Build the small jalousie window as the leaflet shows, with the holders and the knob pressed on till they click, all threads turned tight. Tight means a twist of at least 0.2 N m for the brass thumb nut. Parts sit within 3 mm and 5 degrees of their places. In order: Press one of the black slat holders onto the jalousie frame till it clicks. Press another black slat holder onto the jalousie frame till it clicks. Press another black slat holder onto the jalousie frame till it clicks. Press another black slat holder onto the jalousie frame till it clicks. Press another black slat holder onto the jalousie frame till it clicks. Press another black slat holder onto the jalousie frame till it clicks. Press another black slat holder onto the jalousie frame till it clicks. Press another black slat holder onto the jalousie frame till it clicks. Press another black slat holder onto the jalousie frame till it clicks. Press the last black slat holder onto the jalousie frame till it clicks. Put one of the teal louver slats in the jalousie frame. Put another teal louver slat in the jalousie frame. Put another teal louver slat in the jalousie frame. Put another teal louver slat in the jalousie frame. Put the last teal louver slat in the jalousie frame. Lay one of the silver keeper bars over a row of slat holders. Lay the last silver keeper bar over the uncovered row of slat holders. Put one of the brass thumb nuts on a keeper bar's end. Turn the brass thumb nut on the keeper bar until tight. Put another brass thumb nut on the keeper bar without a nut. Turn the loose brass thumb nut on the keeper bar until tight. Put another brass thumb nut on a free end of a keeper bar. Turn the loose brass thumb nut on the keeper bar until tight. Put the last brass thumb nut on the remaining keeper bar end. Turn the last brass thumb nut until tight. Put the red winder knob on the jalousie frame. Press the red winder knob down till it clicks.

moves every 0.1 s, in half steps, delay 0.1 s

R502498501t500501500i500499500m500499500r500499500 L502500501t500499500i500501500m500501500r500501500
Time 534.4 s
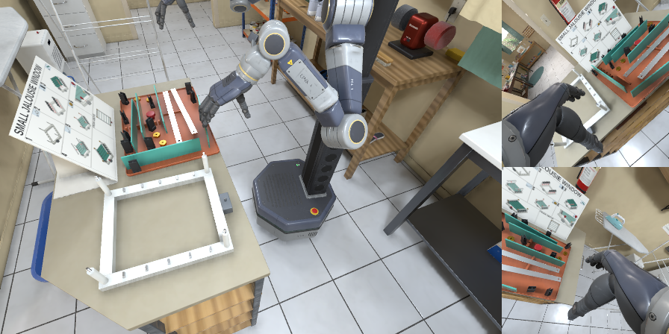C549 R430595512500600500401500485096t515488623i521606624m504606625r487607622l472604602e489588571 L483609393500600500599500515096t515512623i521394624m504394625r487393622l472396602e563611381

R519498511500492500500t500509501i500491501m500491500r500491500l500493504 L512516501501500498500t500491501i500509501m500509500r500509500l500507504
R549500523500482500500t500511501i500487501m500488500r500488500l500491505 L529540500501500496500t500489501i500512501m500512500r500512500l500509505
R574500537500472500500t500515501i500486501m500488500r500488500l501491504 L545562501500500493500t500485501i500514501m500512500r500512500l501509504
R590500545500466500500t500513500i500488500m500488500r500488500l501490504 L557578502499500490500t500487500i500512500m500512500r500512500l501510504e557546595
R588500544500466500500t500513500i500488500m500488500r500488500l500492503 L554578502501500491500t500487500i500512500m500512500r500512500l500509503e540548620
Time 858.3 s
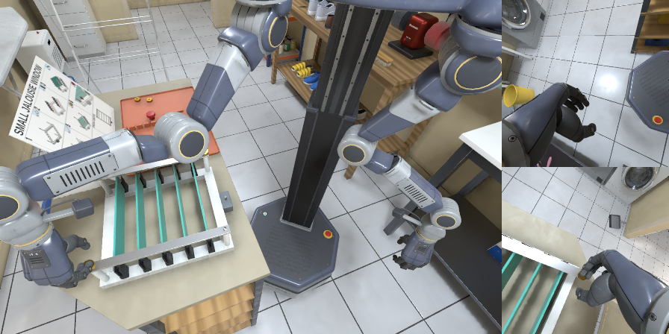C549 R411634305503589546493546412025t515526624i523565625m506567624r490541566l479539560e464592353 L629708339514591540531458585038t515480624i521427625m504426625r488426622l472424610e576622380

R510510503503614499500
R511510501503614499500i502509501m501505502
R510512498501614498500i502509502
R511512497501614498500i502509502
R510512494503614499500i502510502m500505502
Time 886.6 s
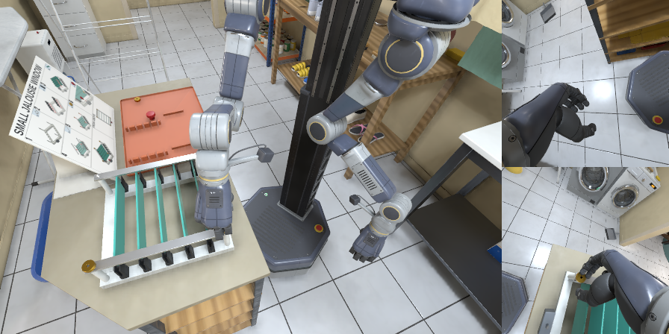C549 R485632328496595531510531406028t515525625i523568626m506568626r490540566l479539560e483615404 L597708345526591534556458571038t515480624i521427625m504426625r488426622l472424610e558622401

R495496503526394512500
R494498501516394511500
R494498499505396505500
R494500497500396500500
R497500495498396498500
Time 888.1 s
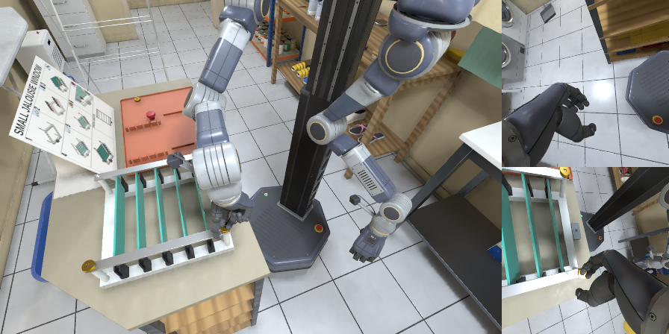C549 R484633322479588459541547578027t515525625i523567626m506568626r490540566l479539560e470596390 L597708345526591534556458571038t515480624i521427625m504426625r488426622l472424610e558622401

R497514504500560500500m500501500
R493512503500594500500i501504500
R493510505500612500500
R493510507500614502500i501507501m501504501
R494510509500614502500
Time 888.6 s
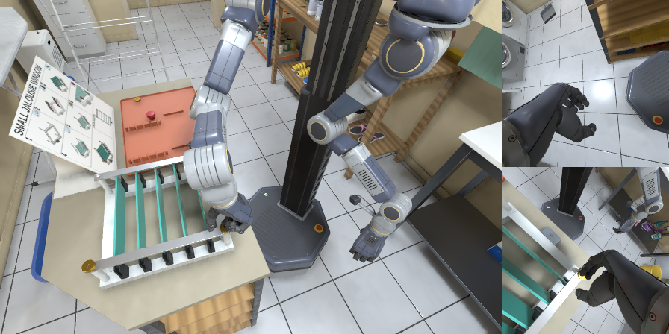C549 R482634324455589488586546523025t515525625i523565624m506565624r490540566l479539560e474600391 L597708345526591534556458571038t515480624i521427625m504426625r488426622l472424610e558622401

R496510512500616502500i501508502m501505502
R500510512500616502500m500506502
R502510512500614502500i502509502m500506503
R504510513502614500500i502510502m500506503
R506510513502614500500i502511502
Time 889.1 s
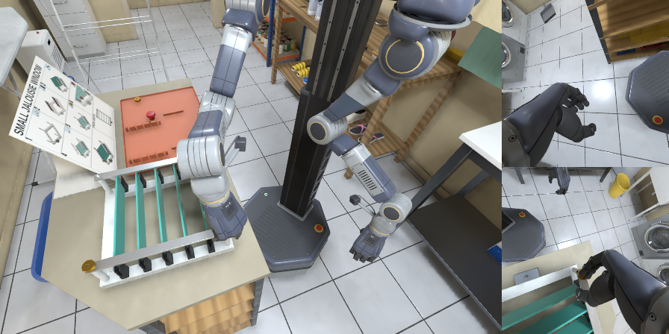C549 R483634327468589533562546436026t515525625i523565624m506567624r490540566l479539560e478606395 L597708345526591534556458571038t515480624i521427625m504426625r488426622l472424610e558622401

R508510511502614500500m501507503
R509512510502614500500i502511503
R511512508504614499500
R511512506504614499500i502511502
R512514504504614499500i502512501
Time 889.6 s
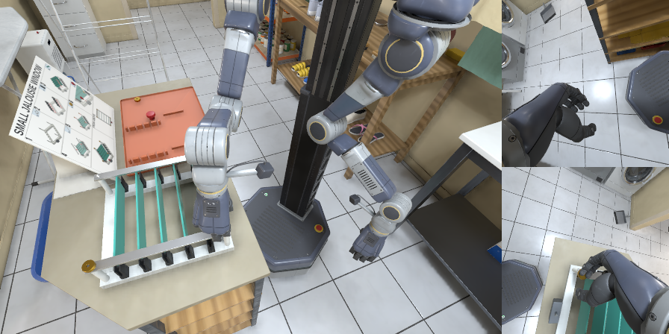C549 R486633328514589544475546415027t515525625i523566626m506569625r490540566l479539560e484610397 L597708345526591534556458571038t515480624i521427625m504426625r488426622l472424610e558622401

R512514502502612498500i502512501
R512514500502612498500
R511514496504614499500
R509514495504614499500
R507514493502614498500i502512502
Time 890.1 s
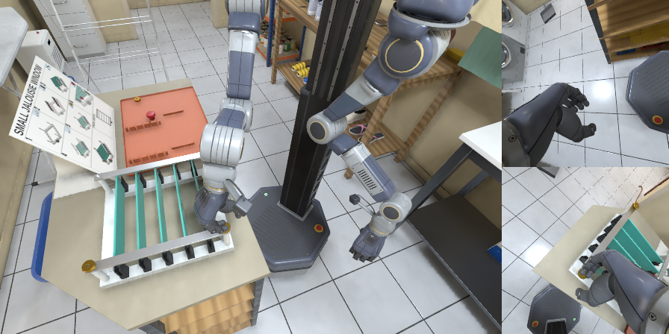C549 R488633326545589510414546479028t515525625i524568625m506569625r490540566l479539560e492610396 L597708346526591534556458571038t515480624i521427625m504426625r488426622l472424610e558622401

R505514493500614498500
R503514492500612498500
R501514494500608498500e547486485
R499516494501602496500e559482485
R501516496501570496500m500503502e542486491
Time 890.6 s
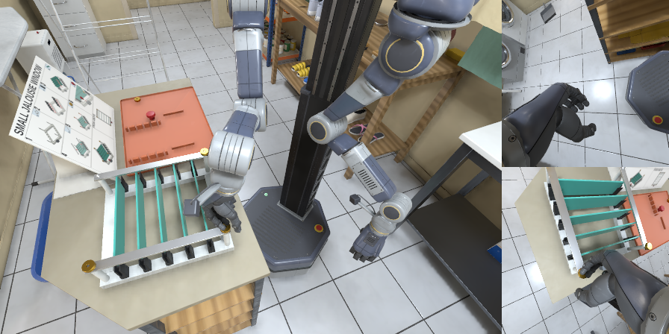C549 R488633323533588467437547562029t515525625i524569626m507570626r490540566l479539560e503606392 L597708345526591534556458571038t515480624i521427625m504426625r488426622l472424610e558622401

R502516498500530498500
Rm500502501
Ri502510501m500502501
R502516500m500501501
R502506500e522496500
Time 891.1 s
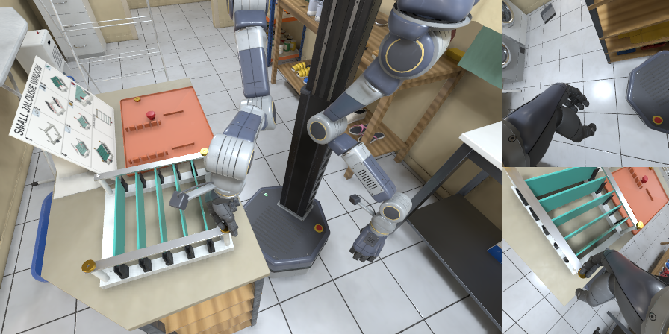C549 R488633322528588463445547570029t515525625i524569626m507570626r490540566l479539560e505605391 L597708345526591534556458571038t515480624i521427625m504426625r488426622l472424610e558622401

R502494500500498498500e539486494
R504490503500462500500i501509501e522496502
R503492507498418500500i501505501m500498499e494514511
R502496512498394500500i500501500m500498498
R502498512500386500500i499496500
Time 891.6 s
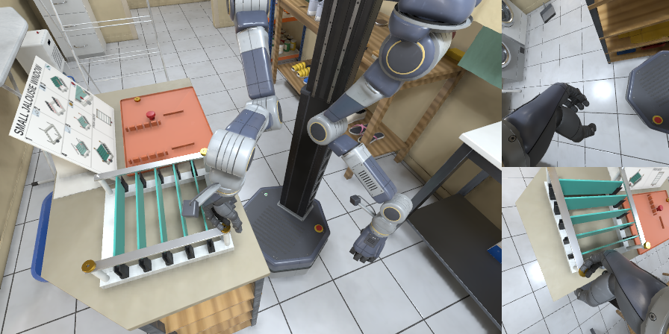C549 R489632323544588482418547534034t515525625i525578627m507569626r490540566l479539560e508606392 L597708345526591534556458571038t515480624i521427625m504426625r488426622l472424610e558622401

R500500510500386500500i498492499m500499499
R500500510500386500500i499492499
R498500510500386500500
R496500510500386500500
R494498509498388500500
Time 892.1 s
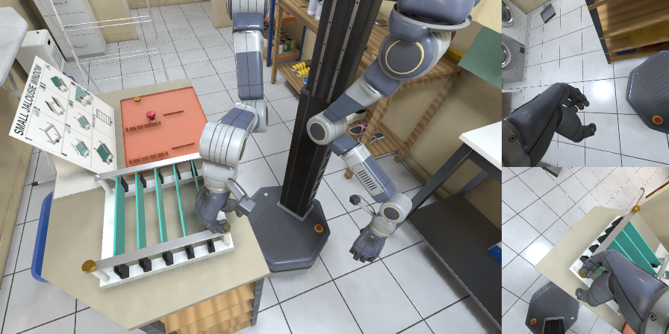C549 R488632327536588530432547444029t515525625i524569626m507569625r490540566l479539560e499610395 L597708345526591534556458571038t515480624i521427625m504426625r488426622l472424610e558622401

R494500509500388500500
R493500507500386500500
R491500505500386498500
R491500503500386498500
R492498501498386500500
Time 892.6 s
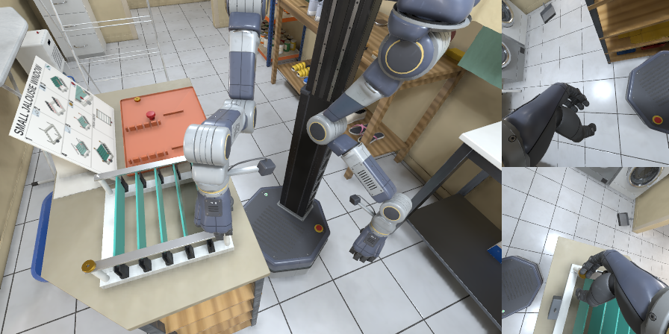C549 R485632329491588547517548414029t515525625i524569626m507568625r490540566l479539560e491609394 L597708345526591534556458571038t515480624i521427625m504426625r488426622l472424610e558622401

R492498499498388500500
R494500499500388500500
R496500497500386500500
R496500497500386500500
R497498495498388500500
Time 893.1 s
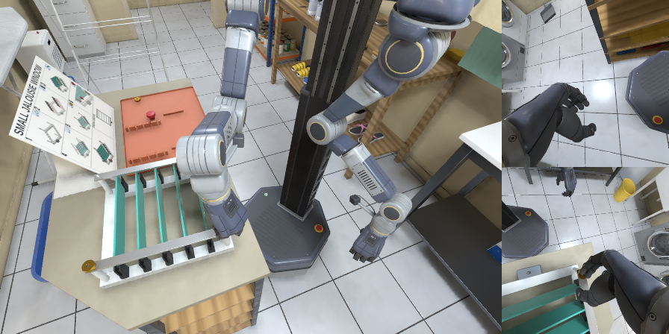C549 R482632326455588514584547474029t515525625i524569626m507568625r490540566l479539560e484605391 L597708345526591534556458571038t515480624i521427625m504426625r488426622l472424610e558622401

R497500493500388498500e487484490
R501500494500386500500
R503500496500386500500
R503498496500388500500
R505498497500388498500
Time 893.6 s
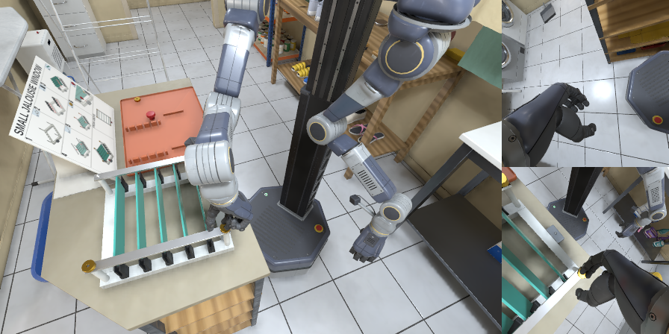C549 R483632322466588467564547561029t515525625i524569626m507568625r490540566l479539560e480601389 L597708345526591534556458571038t515480624i521427625m504426625r488426622l472424610e558622401

R507500497500386498500
R506500499500388500500e455480503
R506504501500426500500e453478502
R502510502500472500500
R502512502500502500500e488496502
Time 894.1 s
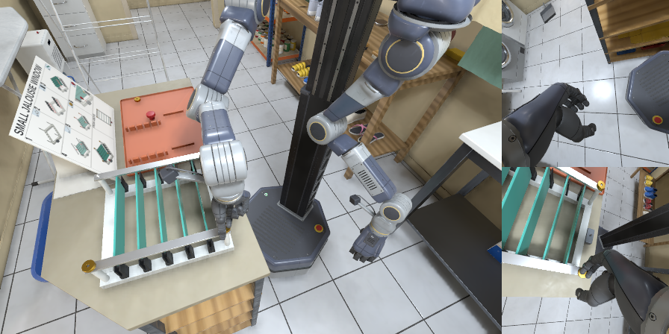C549 R485633321498588453504547588028t515525625i524568625m507568625r490540566l479539560e472598390 L597708345526591534556458571038t515480624i521427625m504426625r488426622l472424610e558622401

R502514502500520500500e486494502
R498514500498552500500e482488499
R494512499498590498500i500503501e492494501
R494510499500610498500i500505501m500502502e506506503
R494510501500614500500m500503502
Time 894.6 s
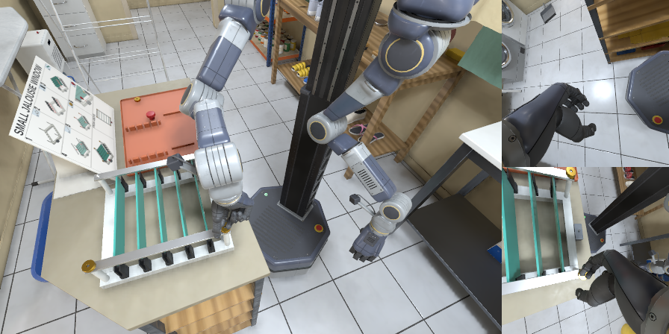C549 R484634322477588459544547577025t515525625i523564624m506566624r490540566l479539560e468595390 L597708346526591534556458571038t515480624i521427625m504426625r488426622l472424610e558622401

R495510505498614502500i500506501
R495510505498616502500i500507502
R497510508500616500500i500508502m500504503
R497510508500614500500m500505503
R498512510500614502500i501509502
